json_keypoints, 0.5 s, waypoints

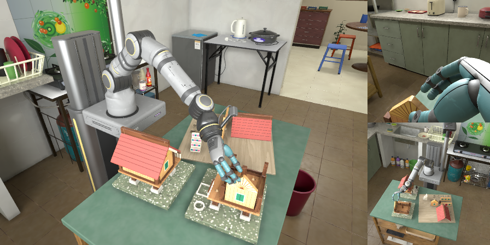R 689 -193 205, 73 8 -68, 15 -99 4, 29, tips 12 19 105, 18 61 106, 3 60 105. Base. Camera 813 -649 641, -46 72 -52, 84 54 -1
{"arm": {"points": [602.0, -203.0, 286.2, 685.7, -169.0, 203.5, 693.0, -217.3, 205.5], "thumb": [12.4, 18.8, 104.8], "index": [17.9, 60.7, 105.6], "middle": [3.3, 60.0, 105.5]}, "base": [0.0, 0.0, 0.000]}

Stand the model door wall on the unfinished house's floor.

{"arm": {"points": [552.1, -46.1, 321.7, 599.4, -20.3, 210.7, 629.7, -65.8, 227.8], "thumb": [12.5, 14.4, 104.6], "index": [17.7, 64.7, 105.4], "middle": [3.6, 63.8, 105.5]}, "base": [-0.1, -0.2, 0.000]}
